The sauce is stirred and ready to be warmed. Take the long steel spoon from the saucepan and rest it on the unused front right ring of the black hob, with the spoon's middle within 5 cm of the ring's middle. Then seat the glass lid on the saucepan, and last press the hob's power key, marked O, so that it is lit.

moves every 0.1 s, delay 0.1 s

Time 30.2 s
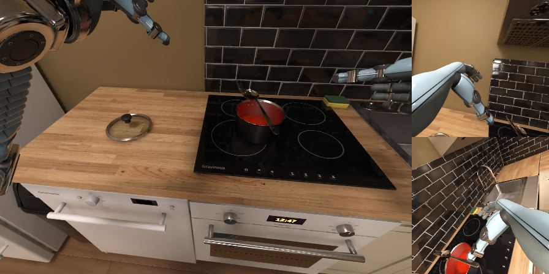C541 R575530334458542580591523536108t516523626i525655627m507655627r489656622l472656603e608486232 L477506353566556550527544414108t516477626i525345627m507345627r489344622l472344603e405553299

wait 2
Rr500488503l500497502
Rr499453501l502470515
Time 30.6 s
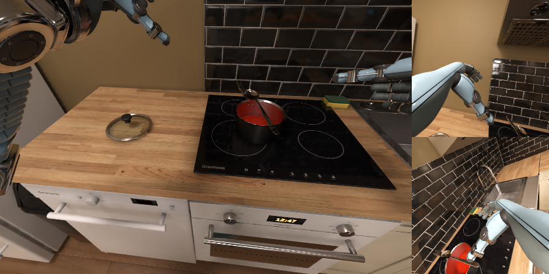C541 R575530334458542580591522536108t516523626i525655627m507655627r489655623l472656603e608486232 L477506353566556550527544414108t516477626i525345627m507345627r489344622l472344603e405553299

Ri501500500r500421477l507429508
Rr501426450l509414472
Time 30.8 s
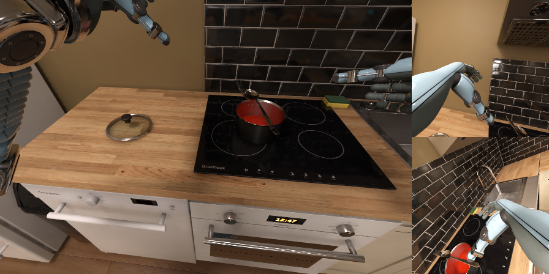C541 R575530334458542580591522536108t516523626i525655627m507655627r488623625l473636614e608486232 L477506353566556550527544414108t516477626i525345627m507345627r489344622l472344603e405553299

Rr502458453l504442448
Rr501488477l502478458
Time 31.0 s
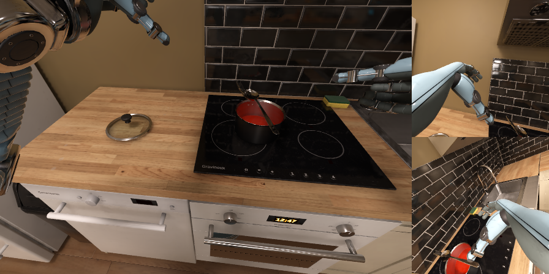C541 R575530334458542580591523536108t516523626i526655627m507655627r489569588l479569597e608486232 L477506353566556550527544414108t516477626i525345627m507345627r489344622l472344603e405553299

Rr501499496l500498480
Rr501499497l501499493
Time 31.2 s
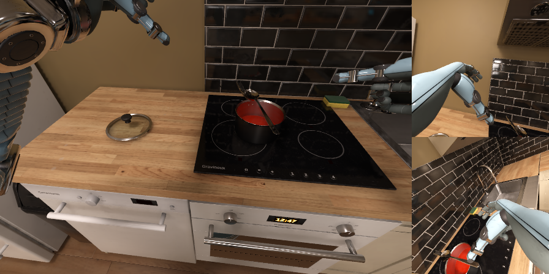C541 R575530334458542580591522536108t516523627i526655627m507655627r490564576l479561569e608486232 L477506353566556550527544414108t516477626i525345627m507345627r489344622l472344603e405553299

Rr501499497l501500495
Rr500499497
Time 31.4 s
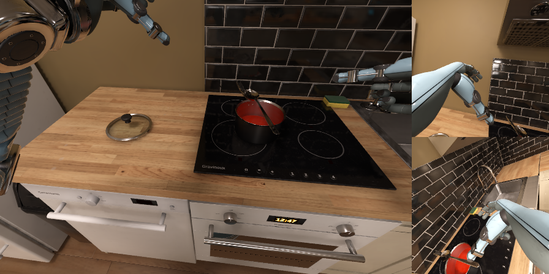C541 R575530334458542580591522536108t516523626i526655627m507655627r491563574l479561564e608486232 L477506353566556550527544414108t516477626i525345627m507345627r489344622l472344603e405553299

Rr500500498l501500499 Lr500501500
Lr499515504l500506505
Lr499564494l503542517
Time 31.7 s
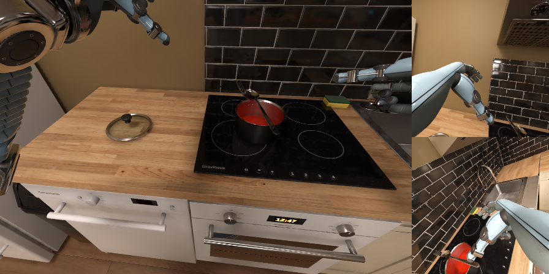C541 R575530334458542580591522536108t516523626i526655627m507655627r491563573l479561563e608486232 L477506353566556550527544414108t516477626i525345627m507345627r489345623l472344603e405553299

Li501500500r501585465l508581500
Lr502568449l508583460
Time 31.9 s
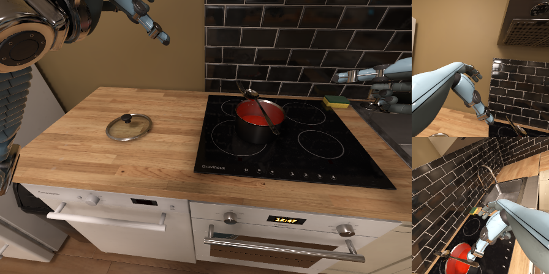C541 R575530334458542580591522536108t516523626i526655627m507655627r491563573l479561563e608486232 L477506353566556550527544414108t516477626i525345627m507345627r487369626l473357612e405553299

Lr502528462l504549448
Ll501512462
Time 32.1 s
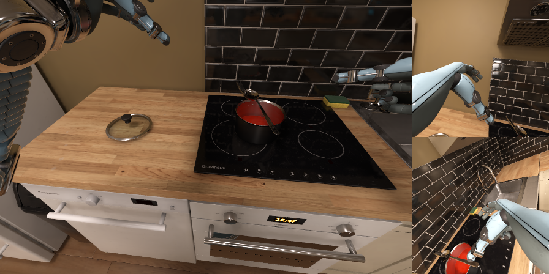C541 R575530334458542580591522536108t516523626i526655627m507655627r491563573l479561563e608486232 L477506353566556550527544414108t516477626i526345627m507345627r489430592l479427603e405553299

Lr501501497l500501486
Lt500500499r501501497l501499495
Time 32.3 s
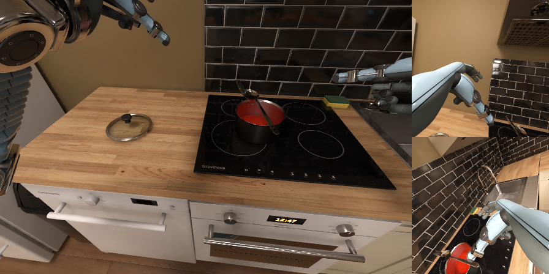C541 R575530334458542580591522536108t516523626i526655627m507655627r491563573l479561563e608486232 L477506353566556550527544414108t516477627i526345627m507345627r490436577l479439567e405553299

Ll501500497
Rt500505500i500494500m500494500 Lt500495500i500506500m500506500r500500496
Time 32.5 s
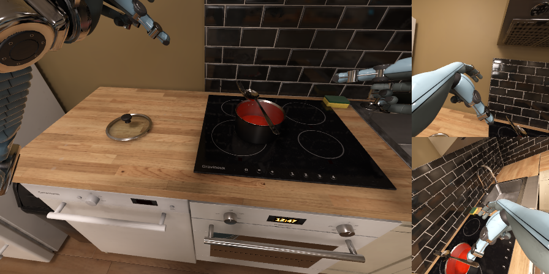C541 R575530334458542580591522536108t516523626i526655627m507655627r491563573l479561563e608486232 L477505353566556550527544414108t516477626i526345627m507345627r490437576l479440565e405553299

R503500502500498502500t500508502i500488500m500488500 L497503501499499500500t500492502i500512500m500512500
R507500505500495504500t500510501i500488500m500488500 L494508504499498499500t500490501i500512500m500512500
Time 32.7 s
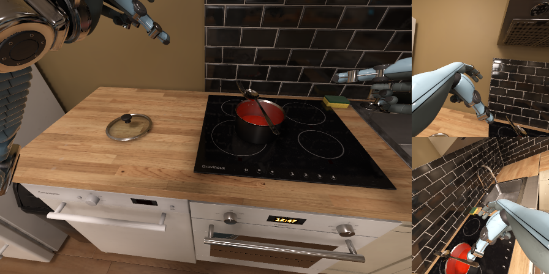C541 R575530334458542580591522536108t516524626i526654627m507654627r491563573l479561563e608486232 L477505353566556550527544414108t516475627i526346627m507346627r491437574l479439563e405553299

R513501508499491508500t500510500i500488500m500488500 L490514507498496499500t500490500i500512500m500512500
R519501512499487512500t500513500i500488500m500488500 L485521510497495498500t500488500i500512500m500512500
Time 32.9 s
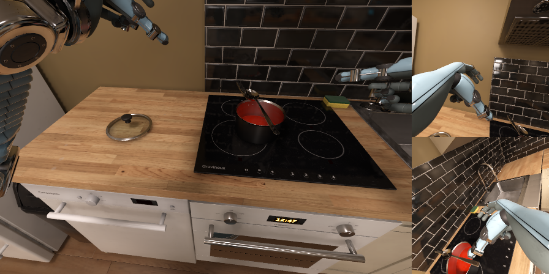C541 R577530335452541578588527540095t516532628i526643627m506643627r491563573l479561563e616496229 L475508354566556550529542414094t516467628i526357627m506357627r491437573l479439563e404555297

R523502517498484515500t500509500i500488500m500488500 L479528514496493497500i500512500m500512500
R526504520498481516500i500488500m500488500 L474534517495491497500i500505500m500505500
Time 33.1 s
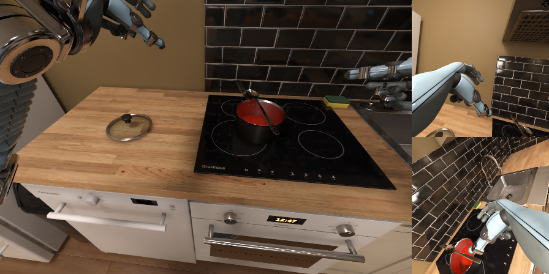C541 R581530338440536571579536549081t516538630i526634627m506635627r491563573l479561563e624513228 L471513357564557551534539415081t516462630i526365627m506365627r491437573l479439563e403560294

R526504522498480517500t500505499i500488500m500488500 L472536518494491497500t500495498i500504500m500505500
R525504523499481517500t500507500i500490500m500489500 L473535518494491497500t500497500
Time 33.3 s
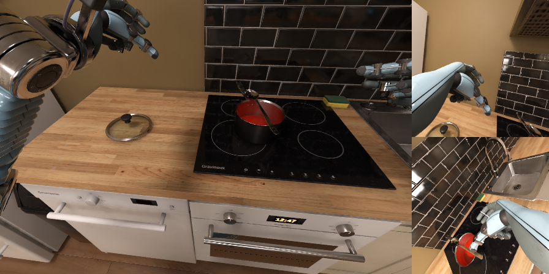C541 R585531342429530563569544557072t516541628i526629627m506629627r491563573l479561563e625521228 L466519360563557553539536415073t516458628i526369627m506369627r491437573l479439563e402563292

R519506528499484513500t500511500i500495500m500495500 L476532516495492497500t500496500e495516484
R513510532499488509500t500511500i500497500m500497500 L478529514496492497500t500495500i500501500e496513485
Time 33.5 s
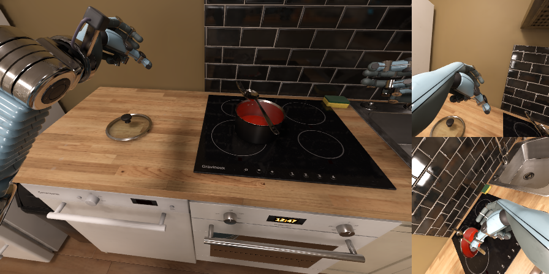C541 R591532348414518548550555567058t516546628i526620627m506620627r491563573l479561563e626527231 L459529365560558555547530417068t516456628i526371627m506371627r491437573l479439563e400570286

R503513534498493503500t500511499e499516538 L477529515496492498500
R485520536497502493500t500501500i500497500m500497500r500500498l501500499 L475532516495492497500t500499500i500502500m500501500r500500499
